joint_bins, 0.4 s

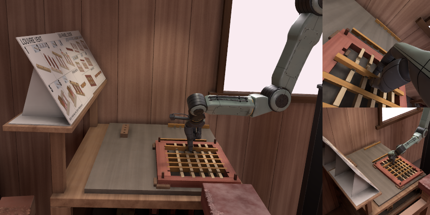R joints -9 11 82 -37 -105 100, 519 -54 64, -6 -1 -100, -14 -99 2, 0, tips 19 43 149, 21 71 150, 8 53 85, -13 49 76. Torso joints 772. Base. Camera 764 1267 592, -8 -96 -26, -100 7 5

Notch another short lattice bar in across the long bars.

128 130 120 129 131 131 0 128 128 128 128 128 128 128 128 128 128 128 128 128 128 128 128
